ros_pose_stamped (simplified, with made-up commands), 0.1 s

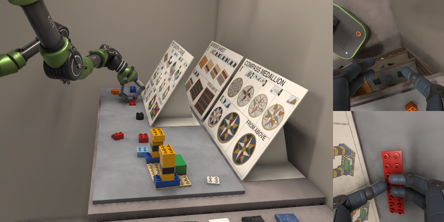R 618 47 24, 21 -14 -97, -81 53 -26, 3, tips 0 -11 129, 12 9 130, -12 9 130. L 429 300 90, 0 -1 -100, 84 55 -1, 47, tips 0 32 145, 12 -32 146, -12 -32 146. Base. Camera -182 -1148 495, 60 72 -34, 78 -63 3
right_pose: {position: {x: 0.6177, y: 0.0467, z: 0.0240}, orientation: {x: -0.469, y: 0.874, z: -0.115, w: 0.059}}
right_gripper: {position: 0.0031}
right_thumb: {thumb_x: 0.0000, thumb_y: -0.0111, thumb_z: 0.1291}
right_index: {index_x: 0.0115, index_y: 0.0090, index_z: 0.1298}
right_middle: {middle_x: -0.0115, middle_y: 0.0094, middle_z: 0.1303}
left_pose: {position: {x: 0.4288, y: 0.3003, z: 0.0899}, orientation: {x: 0.474, y: 0.880, z: -0.003, w: 0.000}}
left_gripper: {position: 0.0470}
left_thumb: {thumb_x: 0.0000, thumb_y: 0.0324, thumb_z: 0.1451}
left_index: {index_x: 0.0115, index_y: -0.0316, index_z: 0.1462}
left_middle: {middle_x: -0.0115, middle_y: -0.0317, middle_z: 0.1463}
base: {forward: 0.0000, left: 0.0000, turn_left: 0.000}

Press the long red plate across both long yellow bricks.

right_pose: {position: {x: 0.6133, y: 0.0426, z: 0.0257}, orientation: {x: -0.473, y: 0.872, z: -0.115, w: 0.059}}
right_gripper: {position: 0.0048}
right_thumb: {thumb_x: 0.0000, thumb_y: -0.0113, thumb_z: 0.1293}
right_index: {index_x: 0.0115, index_y: 0.0106, index_z: 0.1308}
right_middle: {middle_x: -0.0115, middle_y: 0.0103, middle_z: 0.1311}
left_pose: {position: {x: 0.4288, y: 0.3001, z: 0.0899}, orientation: {x: 0.474, y: 0.880, z: -0.003, w: 0.000}}
left_gripper: {position: 0.0472}
left_thumb: {thumb_x: 0.0000, thumb_y: 0.0325, thumb_z: 0.1450}
left_index: {index_x: 0.0115, index_y: -0.0317, index_z: 0.1461}
left_middle: {middle_x: -0.0115, middle_y: -0.0318, middle_z: 0.1463}
